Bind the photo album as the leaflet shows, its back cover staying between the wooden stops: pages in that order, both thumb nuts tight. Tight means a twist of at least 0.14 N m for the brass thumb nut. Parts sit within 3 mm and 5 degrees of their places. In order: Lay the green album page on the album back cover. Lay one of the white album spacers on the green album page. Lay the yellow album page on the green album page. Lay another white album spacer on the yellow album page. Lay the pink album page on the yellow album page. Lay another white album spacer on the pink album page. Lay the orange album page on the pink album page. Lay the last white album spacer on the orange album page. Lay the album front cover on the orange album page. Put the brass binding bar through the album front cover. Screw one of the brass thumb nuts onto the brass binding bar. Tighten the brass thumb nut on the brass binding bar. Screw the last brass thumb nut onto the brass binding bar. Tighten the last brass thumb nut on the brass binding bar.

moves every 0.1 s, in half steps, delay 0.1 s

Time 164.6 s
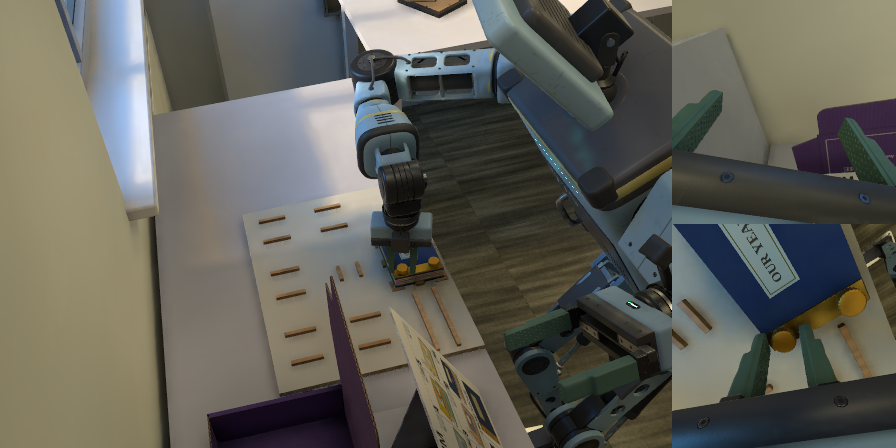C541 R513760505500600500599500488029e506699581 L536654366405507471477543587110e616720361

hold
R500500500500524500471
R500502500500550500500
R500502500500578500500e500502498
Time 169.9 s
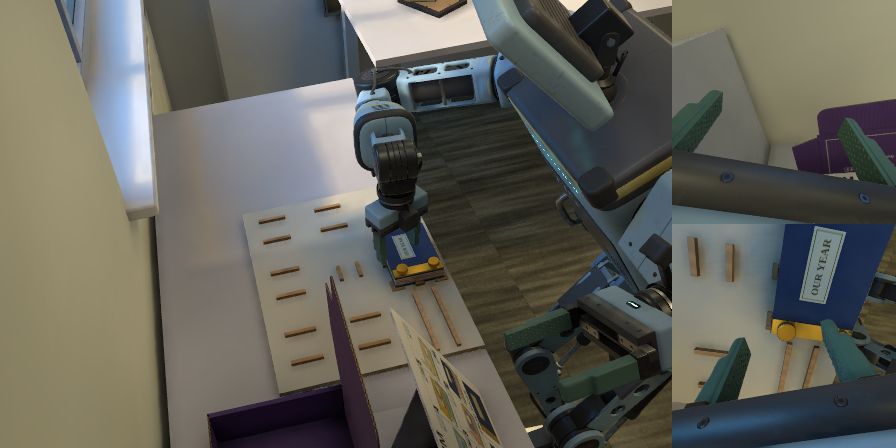C541 R510748509500600500576500564068e507706584 L536654366405507471477543587110e616720360

R482460526500446500500e501456528
R482458526500446500514e503452528
R480458526500446500500e504462522
R482462524500448498511e506476522
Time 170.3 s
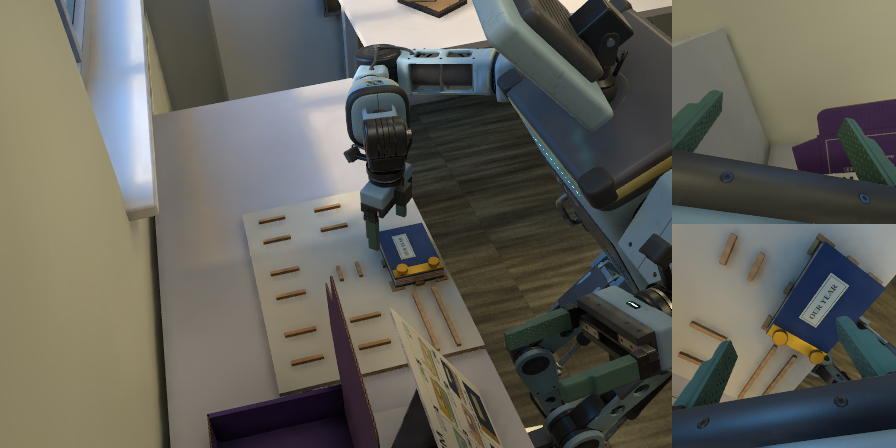C541 R506739514500600500545500589096e508697590 L536654366405507471477543587110e616720360

R482462522500450498500
R484466520500456500504
R488478516500468500500
R492486510500480500500e504482512
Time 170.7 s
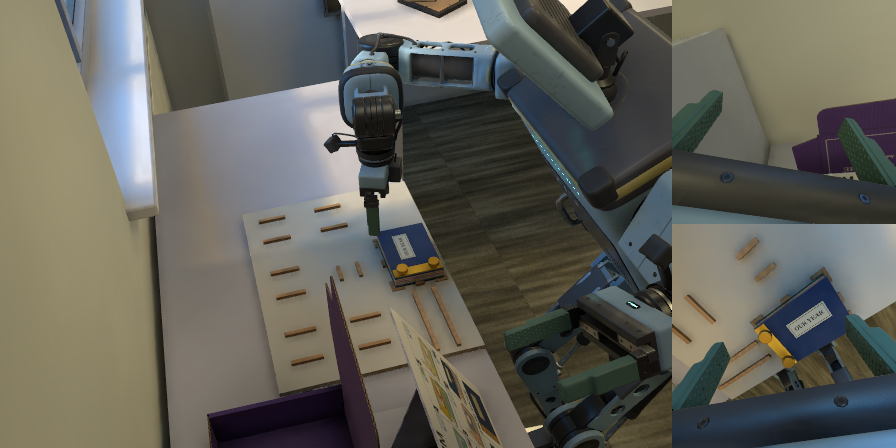C541 R503732518500600500515500599110e509693593 L536654366405507471477543587110e616720361

R496494504500490500500
hold
R500500500
hold
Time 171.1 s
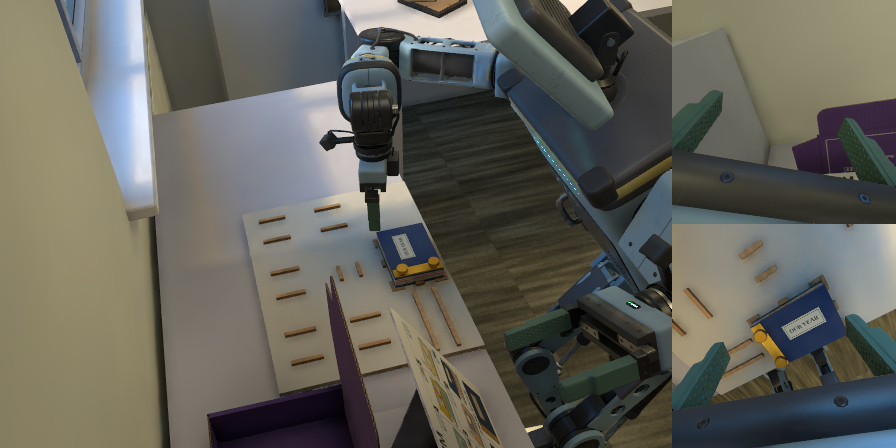C541 R502731519500600500510500599110e509692594 L536654366405507471477543587110e616720361

hold
hold
hold
hold
